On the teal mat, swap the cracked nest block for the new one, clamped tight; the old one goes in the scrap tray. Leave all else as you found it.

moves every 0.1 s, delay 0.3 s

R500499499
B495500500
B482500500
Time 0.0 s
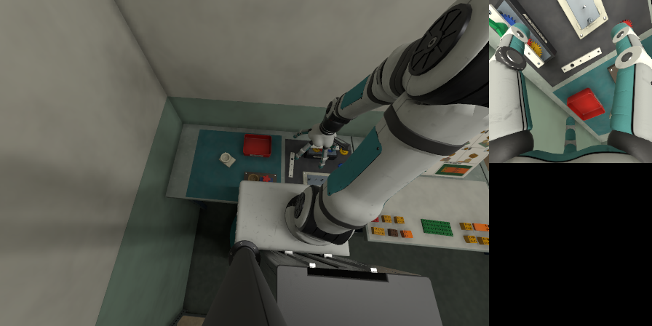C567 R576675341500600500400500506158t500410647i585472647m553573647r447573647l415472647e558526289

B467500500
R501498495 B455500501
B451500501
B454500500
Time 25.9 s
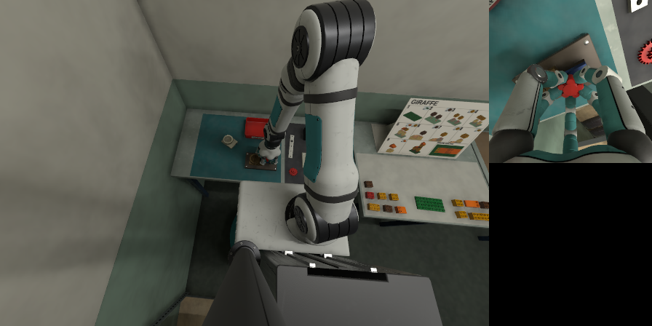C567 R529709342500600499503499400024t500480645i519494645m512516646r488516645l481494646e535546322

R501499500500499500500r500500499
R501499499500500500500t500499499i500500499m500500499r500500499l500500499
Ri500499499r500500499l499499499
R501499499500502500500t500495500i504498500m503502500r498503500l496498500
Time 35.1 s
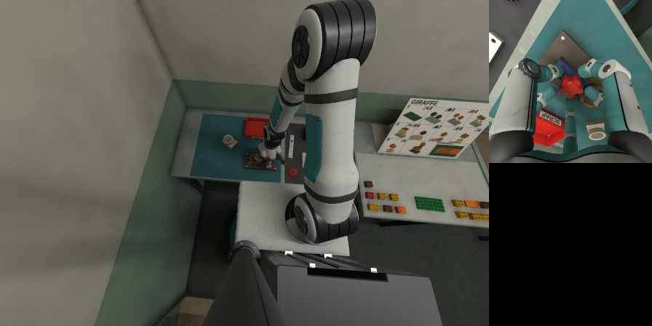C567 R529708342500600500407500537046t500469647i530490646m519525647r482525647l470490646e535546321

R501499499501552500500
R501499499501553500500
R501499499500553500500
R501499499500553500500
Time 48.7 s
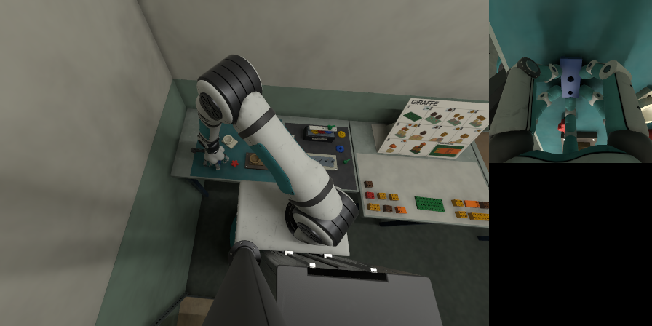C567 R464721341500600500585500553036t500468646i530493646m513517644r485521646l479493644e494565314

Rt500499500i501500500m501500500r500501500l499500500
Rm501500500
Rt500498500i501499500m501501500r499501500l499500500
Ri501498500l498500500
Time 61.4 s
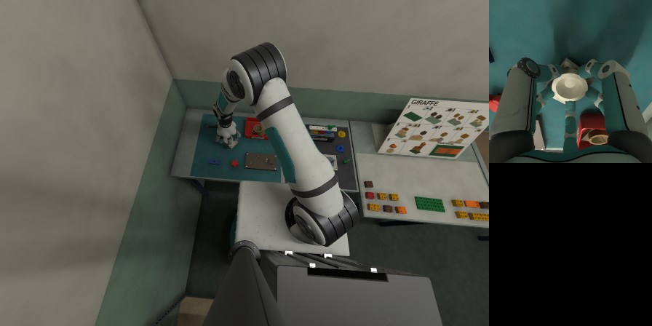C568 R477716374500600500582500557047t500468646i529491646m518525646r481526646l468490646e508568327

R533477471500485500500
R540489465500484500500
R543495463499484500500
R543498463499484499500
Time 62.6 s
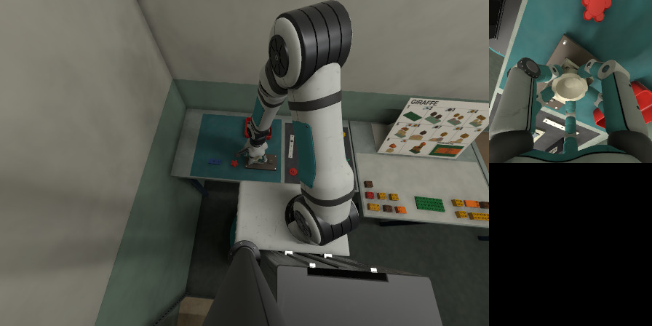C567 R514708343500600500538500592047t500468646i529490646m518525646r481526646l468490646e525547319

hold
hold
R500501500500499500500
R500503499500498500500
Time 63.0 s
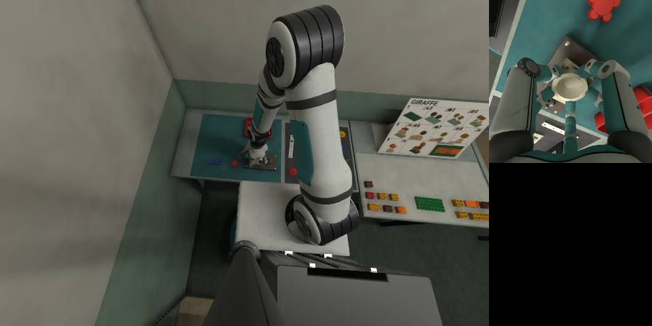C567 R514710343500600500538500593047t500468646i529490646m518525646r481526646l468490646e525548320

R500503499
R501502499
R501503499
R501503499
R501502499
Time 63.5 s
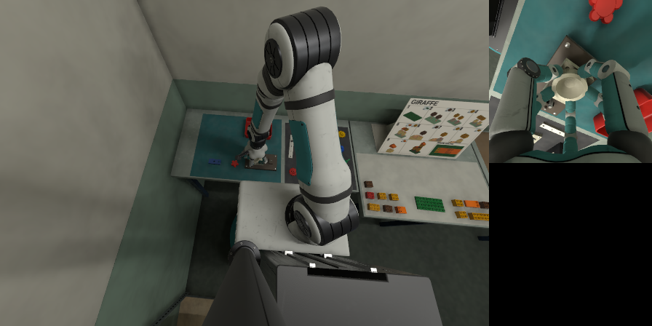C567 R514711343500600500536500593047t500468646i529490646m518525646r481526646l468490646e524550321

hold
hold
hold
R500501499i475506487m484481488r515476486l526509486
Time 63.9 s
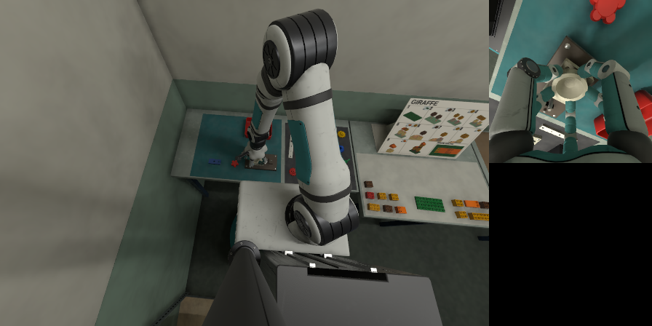C567 R514713343500600500536500593047t500468646i529490646m518525646r481526646l468490646e524551322

R500503499
R501503499
hold
R501500499
hold
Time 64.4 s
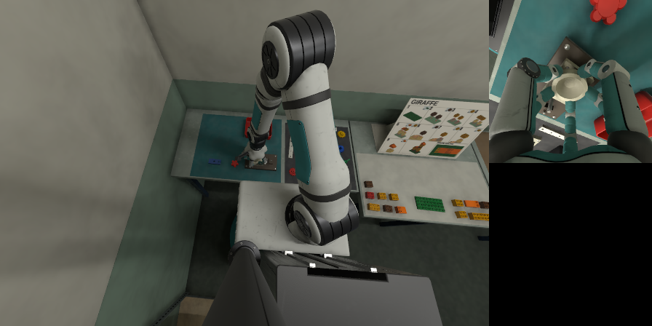C567 R514714343500600500536500593047t500468646i529490646m518525646r481526646l468490646e523552323

Rt500514494i481505492m488485492r512482491l520507491
Rt500505499i493502498m496495498r504494498l507502498
R501499499t500499500i500499500m500501500r500500501l500500501
Rr500501500l499500500
Rt500500499i500500499m500500499r500500499
Rt500500499i500500499m500500499r500500499l500500499
Rt500497500i502499500m502502500r498502500l498499500
Rt500493500i508497500m505506500r496506500l494498500
Rt500489500i512496500m507509500r494508500l490497500
Rt500492500i510497500m506507500r494508500l492498500
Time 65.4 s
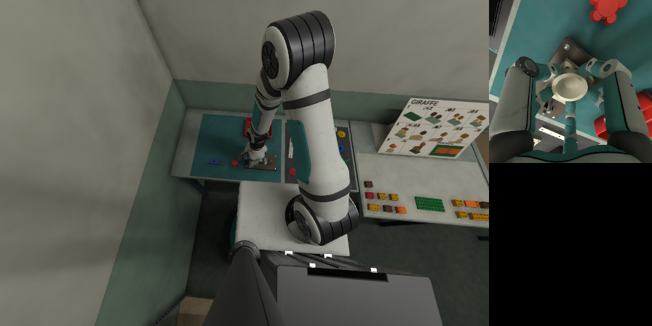C567 R514714343500600500536500593052t500466646i531490646m519527646r480528647l466489646e523552323

R501497499i505498500r497504500l496499500
R501490499
R498482499500502500500
R486478499500507500500
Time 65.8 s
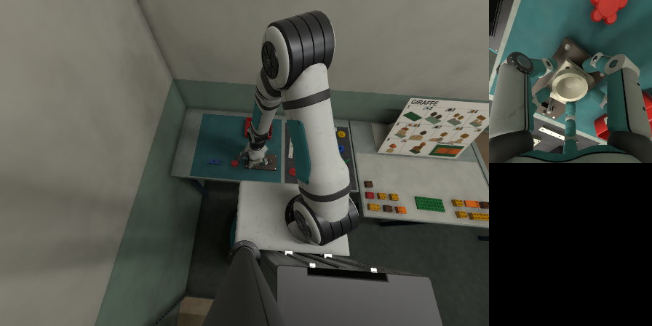C567 R514714343500600500536500593070t500456646i541486646m525535646r475535647l458486646e523552323

R472479499500512500500
R458487499500516500500
R450495498500517500500
R446499498500518500500
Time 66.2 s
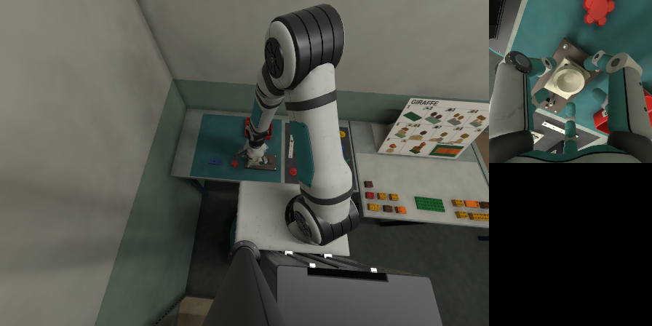C567 R511708343500600500540500591074t500455646i542486646m527536646r473536647l457486647e523547318

R446499498500518501500
R447499498500518501500
R450501498500517501500
R458508498500515501500
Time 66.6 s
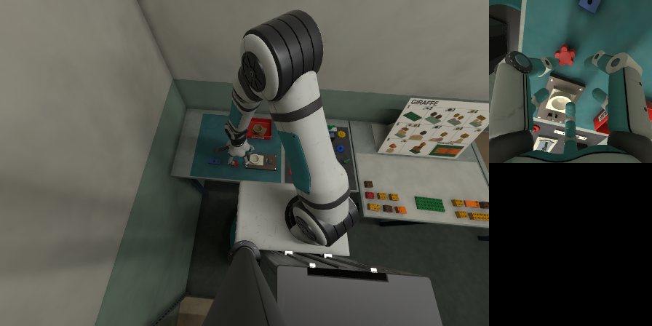C567 R490704343501600500562499578074t500455646i542486646m527536646r473536647l457486647e513547312

R469515498500513501500
R483517499500510501500
R494514499500506501500
R499507499
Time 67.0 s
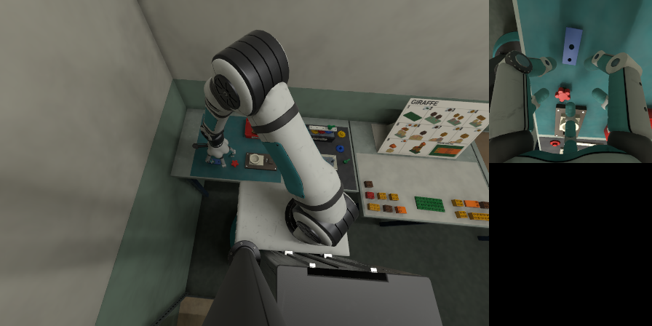C567 R469706342501600500580499560074t500455646i542486646m527536646r473536647l457486647e502553309

hold
R501499499
hold
R501501499500501500500
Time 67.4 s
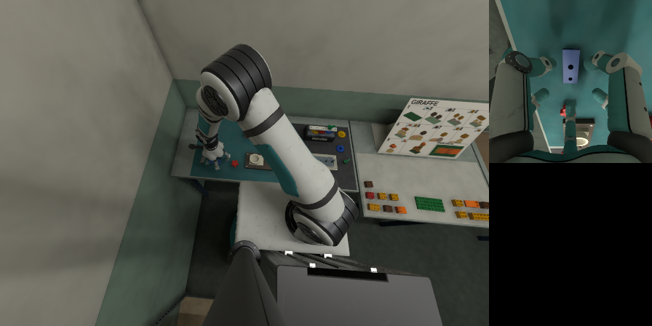C567 R464712341500600500585500552074t500455646i542486646m527536646r473536647l457486647e498558311

R501507500
R500513500500501500500
R500515500
R500515499501501500500
R501512499
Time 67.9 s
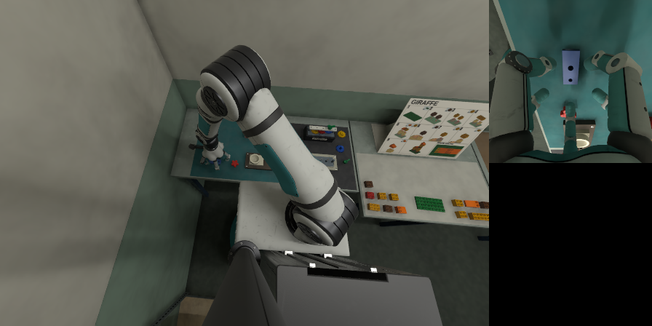C567 R464714342500600500586500551074t500455646i542486646m527536646r473536647l457486647e497559311

R501507499
R500502500
hold
R501500499
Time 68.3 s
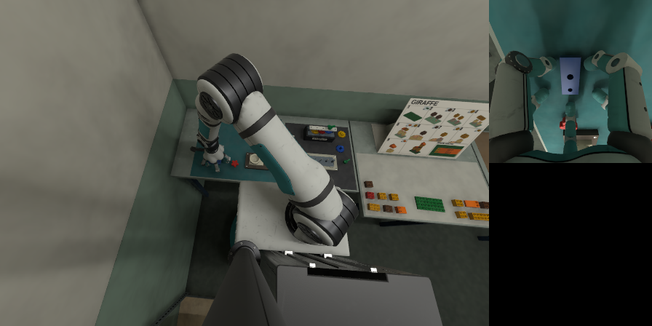C567 R464720342501600500587499550074t500455646i542486646m527536646r473536647l457486647e495564313

hold
Rt500501500i499501500m499500500r501499500l501500500
Rt500504500i496502500m497497500r503496500l505501500
R501501499t500508500i492503500m495494500r505493500l508502500
Rt500510500i490503500m494492500r507491500l511503500
Rt500511500i489504500m494491500r507490500l511504500
Rt500511500i489504500m494491500r507490500l511504500
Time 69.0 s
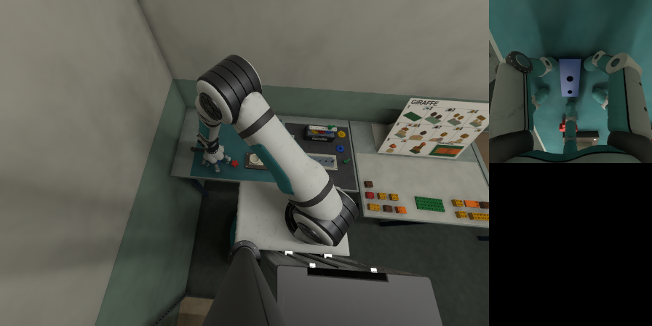C567 R464721342500600500587500550071t500456646i541486646m526535646r474536647l458486646e494565314

Rt500497500i501499500m494491500r507490500l511504500
R502501499m493491500r507490500l511504500
Rm493491500r500500499l510503500
Rt500508498i492502498m499499498r502497497l502500498
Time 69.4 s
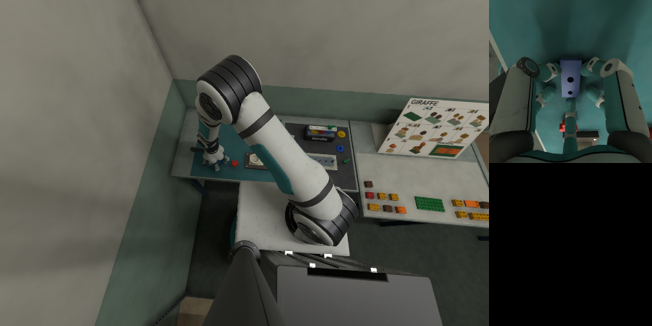C567 R463721342500600500587500550048t500467647i532491647m519526646r481526647l470490647e494565314

Rt500513498i487504497m499498497r504494496l503501496
Rt500512497i486505496m498497495r506492496l505501495
R502501499i488502497m497496497r506492496
Rm496497498l504503498
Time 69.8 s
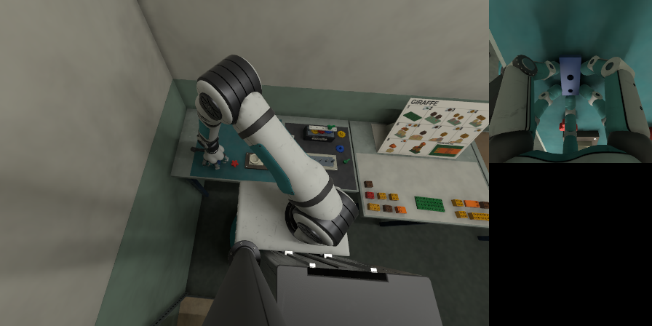C567 R464721342501600500587499550040t500464646i534489646m513518647r485521646l479494647e494565314

R502501499i490497497l503504499
Ri489497497r506493496l502504499
hold
hold
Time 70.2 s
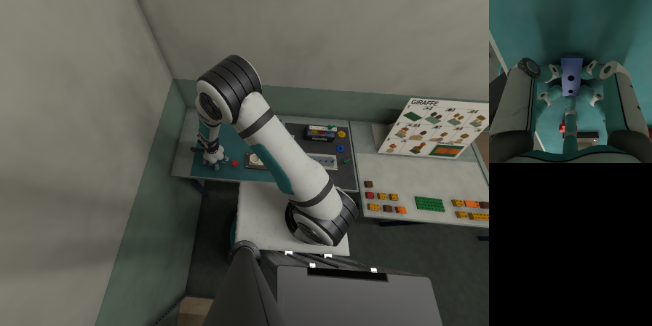C567 R463721342500600500587500550035t500469646i530494646m513517644r486520645l480494644e494565314

Ri489496496m496499498l502505498
hold
R502500499
R502491499
R504479499i488495496m496499499r507492495l502504499
R511464499
R523458498500499500500
R539466499
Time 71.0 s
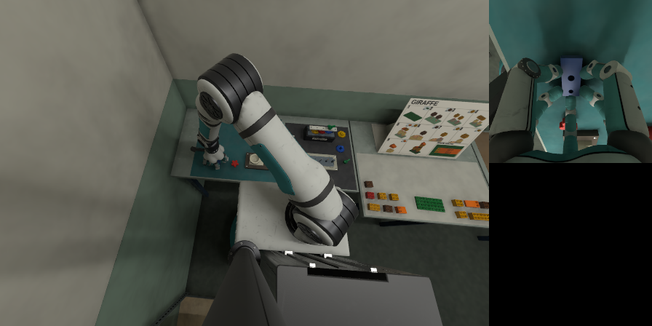C567 R464719342500600500587500550036t500469646i530493646m513518644r486520645l480495644e495564313

R553481499
R560492499
R561497499500499500500
R561499499
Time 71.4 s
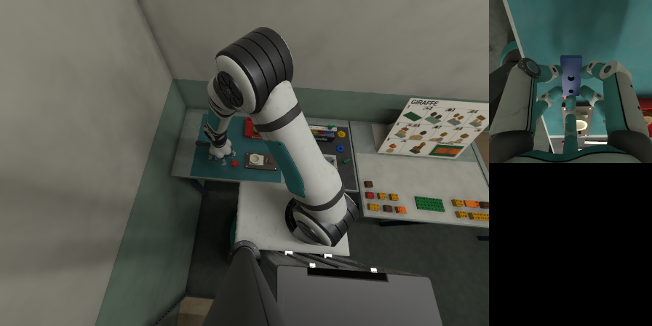C567 R476704342500600500586500551036t500469646i530493646m513518644r486520645l480495644e505551310

R562499498
R562499498500499499500
R561500498t500509497m495500499l502502499
R554501499
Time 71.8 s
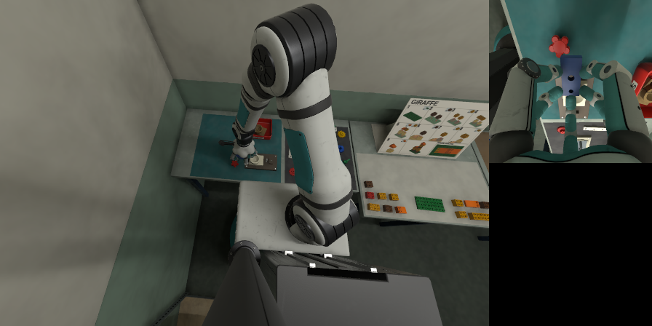C567 R506703342499600500586501552036t500469646i530493646m513518644r486520645l480495644e522544313

R546504499
R530509499
R515512499
R505508500
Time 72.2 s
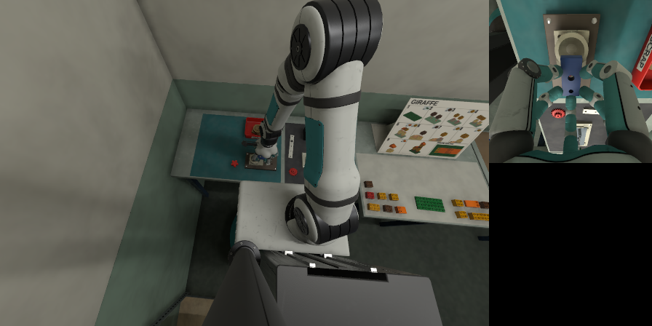C567 R527704342500600500585500552036t500469646i530493646m512519644r486520645l480495644e533543316

Rm497498499r507492495
hold
hold
R502500498500499500500
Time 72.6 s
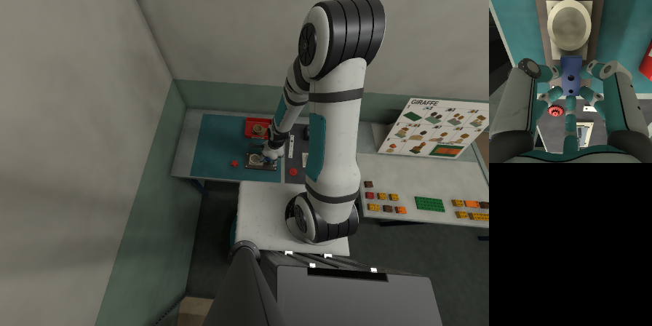C567 R533708342500600500585500552036t500469646i530493646m512519644r486520645l480495644e538546321

R502501498
R502502498
R501503499
R501503499
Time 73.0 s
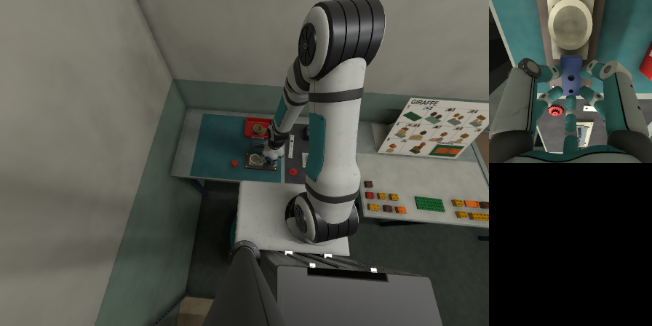C567 R533708342500600500585500553036t500469646i530493646m512519645r486520645l480495644e538546321

R501503499
hold
hold
hold
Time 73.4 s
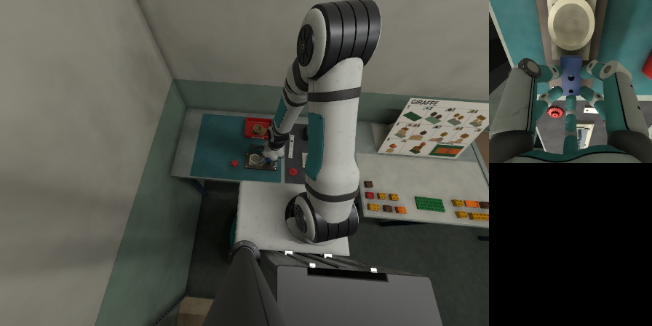C567 R533710341500600500585500553036t500469646i530493646m512519645r486520645l480495644e537547323

R500502499
R500504499
R501505499
R501505499
R501504500
